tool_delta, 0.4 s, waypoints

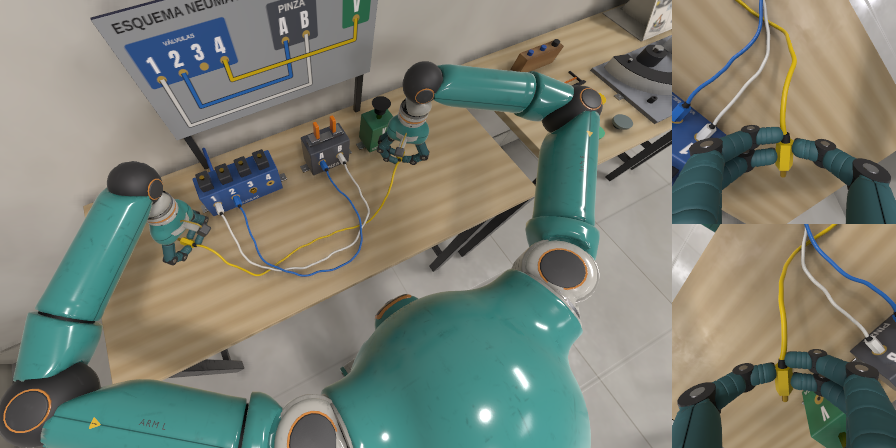R 158 640 472, 0 100 0, -95 0 31, 9, tips 0 -15 129, 12 9 131, -12 13 129. L -322 640 243, -4 100 -4, -33 -5 -94, 10, tips 0 16 130, 12 -9 132, -12 -14 130. Base. Camera 768, 0 91 42, 100 0 0

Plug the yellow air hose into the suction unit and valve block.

R447502522500499456491t500514491i500488493m500490495 L588382497497498544490t500495497i500504497m500504498 B500500500
